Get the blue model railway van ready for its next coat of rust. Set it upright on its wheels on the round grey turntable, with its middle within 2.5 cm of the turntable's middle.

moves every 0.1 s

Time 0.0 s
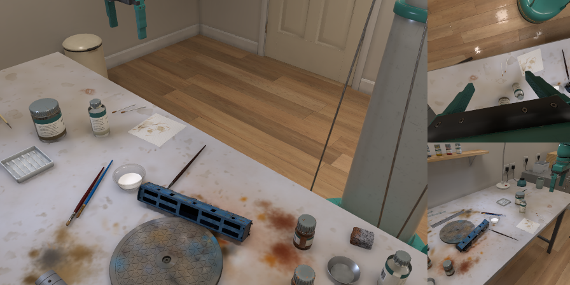C537 R442590486500600500574500433110e495533496

R502499500500500500460
R502501493500497500460
R500504482501493500460
R500508469502487501500
R500510458502482501460
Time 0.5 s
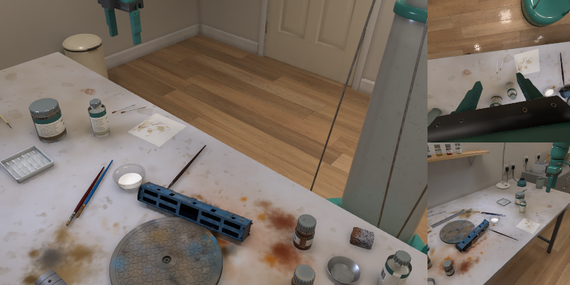C537 R442593476500600502583501444070e494535492

R502511451503480500479
R504510450503480501500
R506511449503479501500
R508510451502479501500
R510510451502479501500e505504463
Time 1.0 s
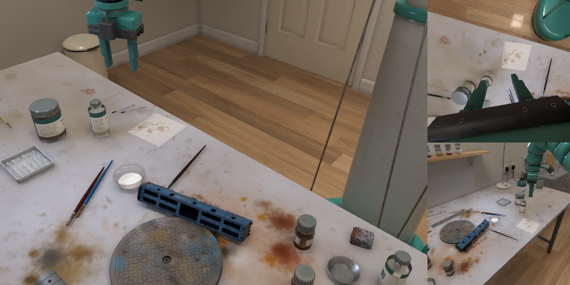C537 R444599452498600506597504475054e494541473

R512510452503479501500
R515509452503479501500
R516509451503478501500
R517509453503479501500
R520510453503479501500
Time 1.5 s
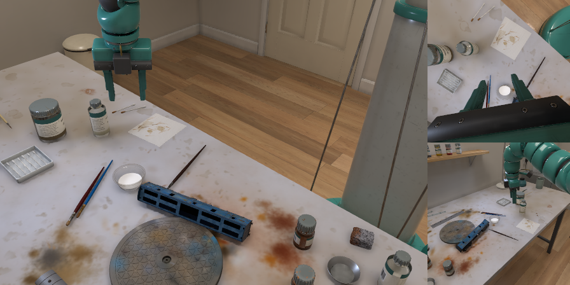C537 R451605427493599510599505515054e499545454

R522510455503479501500
R524511456503478501500
R525512458504478501500
R527513458504479502500e520501471
R530514459503479502500
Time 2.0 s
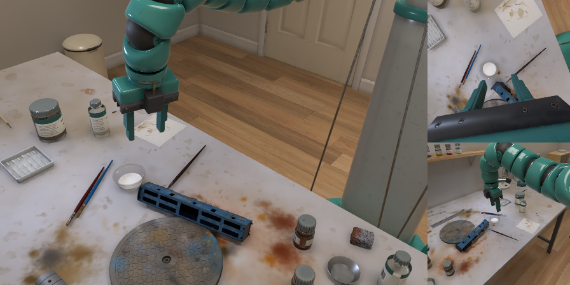C537 R465611400486598511583506556054e508549437

R531516463504478501500
R532518463504478501500
R534516462504478502500
R533516467503480502500e525506477
R530515472503482501500
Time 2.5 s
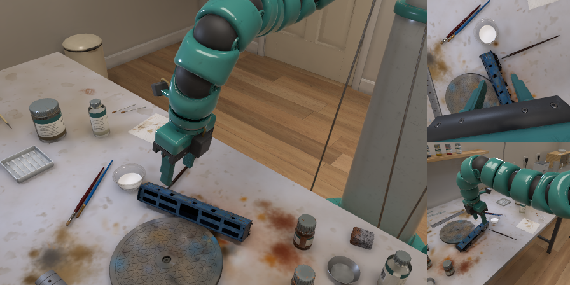C537 R482621383479597512555501583054e522555424

R524511479502486501500
R518508484501490501500
R510505491501494501500
R506502496
hold
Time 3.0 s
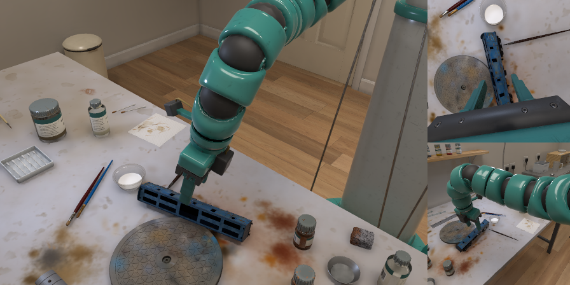C537 R489625377477597511544500590054e528557419

hold
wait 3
R502498500
hold
hold
R501500501
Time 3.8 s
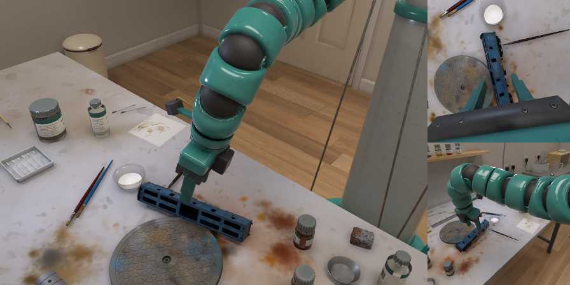C537 R489625377477597511544500590054e528557419

R501506503
R501514505
R502522504
R502525503
R502519502
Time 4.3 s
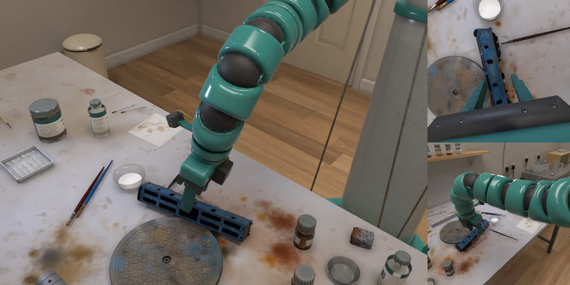C537 R489632378477597512544499590054e530561419

R502510502
R503504504
R504500506
R504495507
R504493508
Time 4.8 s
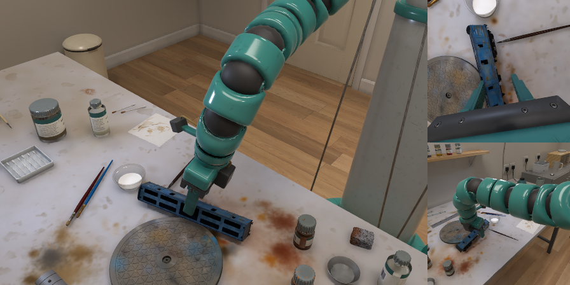C537 R490635381477597511544500590054e530563422

R505493508
R505494507500500500462
R504496505
R503499505
R503499504
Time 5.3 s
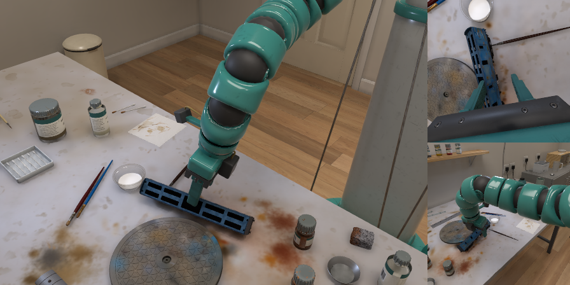C537 R492633384477597511544500590054e528564427

R503499504
R503500504
R503501504
R503500504
R503500503
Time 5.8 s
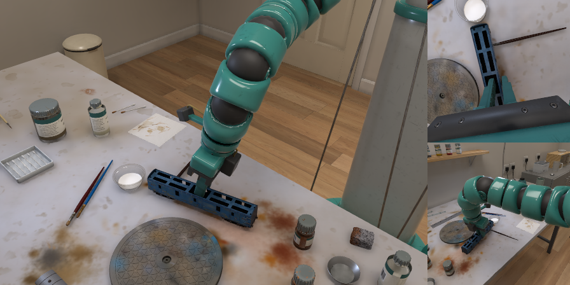C537 R493634386477597511544500590016e528564430

R502500502
hold
R501499500500500500485
hold
hold
hold
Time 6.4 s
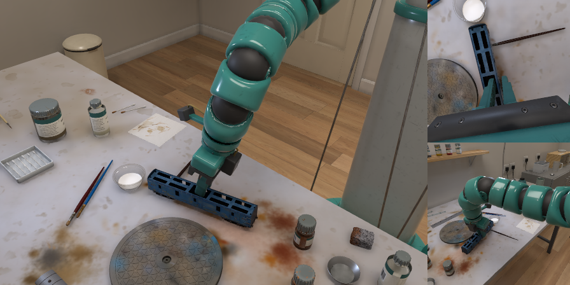C537 R493634387477597511544500590011e528565430

hold
hold
hold
hold
hold
R501493499
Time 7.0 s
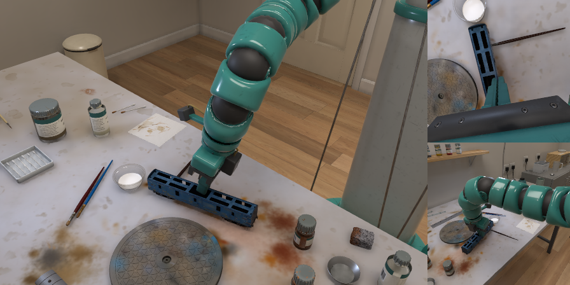C537 R493634387477597511544500590002e528565430

R500487497500499501500
R496483492500494501500
R494482486500488500500
R491483479500485500500
R488486475500484500500
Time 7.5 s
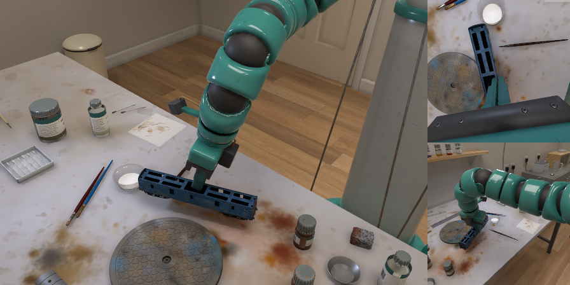C537 R491627382475597509533500595002e527560427

R487489473499483501500
R487491471499483501500
R486495472500483501500
R486497470499483501500
R487500471499483501500
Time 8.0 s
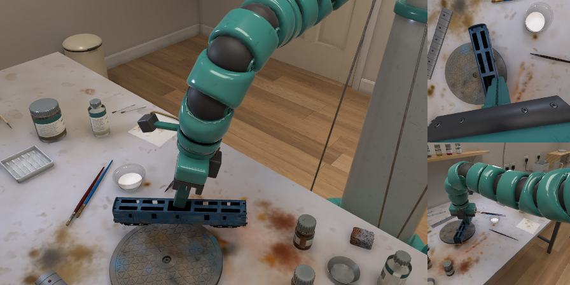C537 R483624367475597501503500600002e528554413

R487502473499483501500
R489504476500483501500
R491505480500485502500
R495505485500487501500
R496504491499489501500
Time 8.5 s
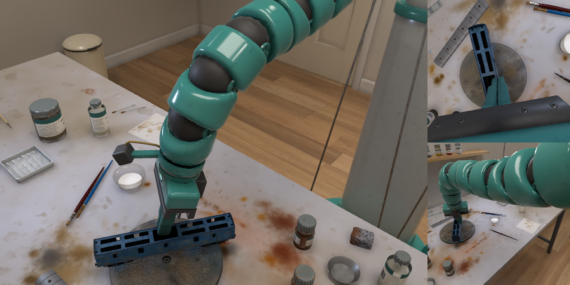C537 R477627354475597493472500596002e529549399

R499502496
hold
hold
hold
R502505499500499500500
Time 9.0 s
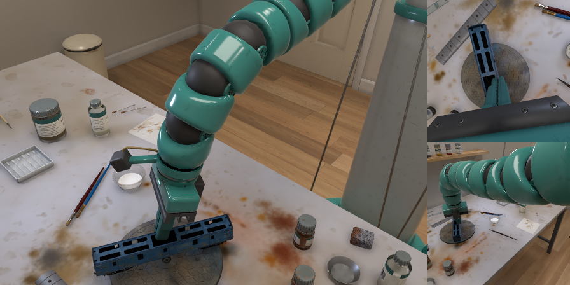C537 R476628353475596491467500594002e528549399

R502510499501498500500
R502509499
R501504501500500500500
hold
hold
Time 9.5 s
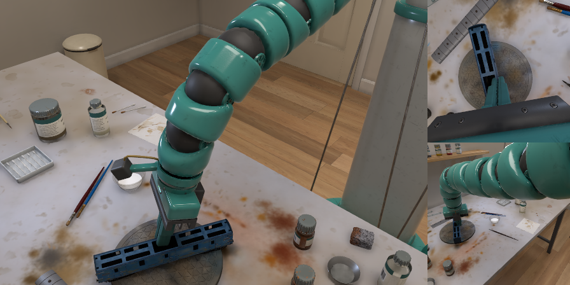C537 R476631352476597491465500594002e528549396

R501501500500500500513
hold
hold
R502501501
hold
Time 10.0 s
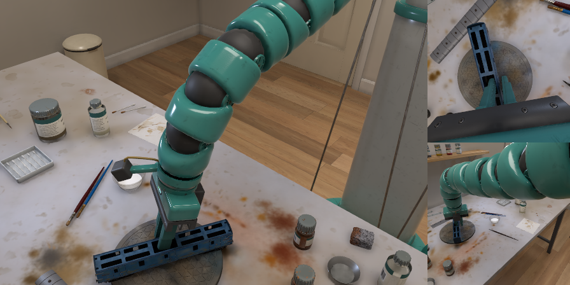C537 R476632353476597491465500594015e528549396

hold
hold
hold
hold
R502493500
R503484501e503498504
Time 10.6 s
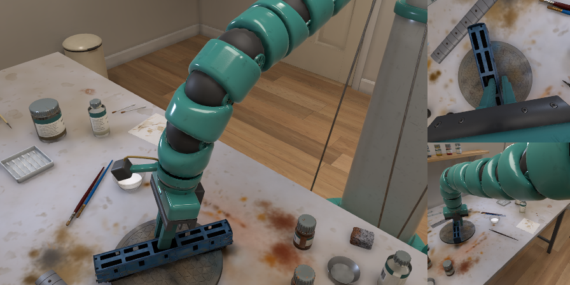C537 R476632352476597491465500594015e528549397

R502472501500500501500e502498510
R501462500499501502540e498498515
R501457500498501502540e496493518
R500458501498500502540e493490514
R500462499498500501540e493488510
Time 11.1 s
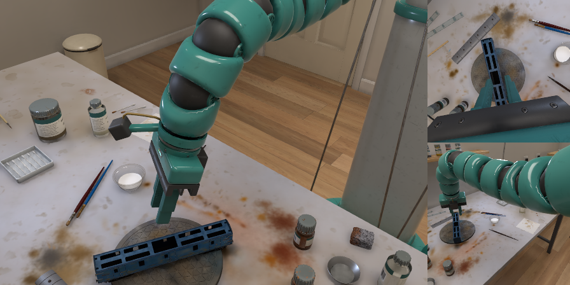C537 R477614352473596488466502594027e527548406

R500470500498500501533e494489507
R501483500e497493503
R501494501
hold
hold
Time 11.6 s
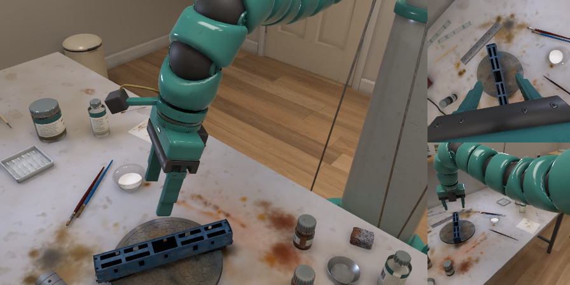C537 R477604352472595486465503594071e525545408

hold
hold
hold
hold
hold
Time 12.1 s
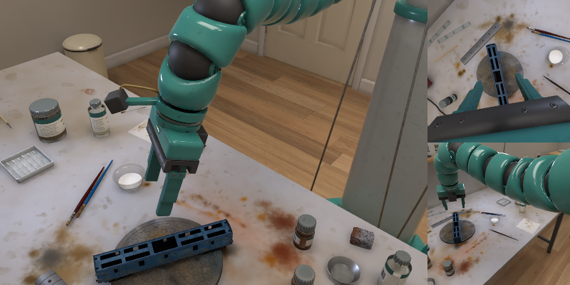C537 R477604352472595486465503594071e525545408

hold
hold
hold
hold
hold
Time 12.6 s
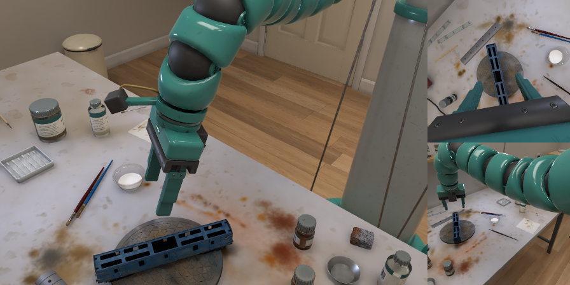C537 R477604352472595486465503594071e525545408

done
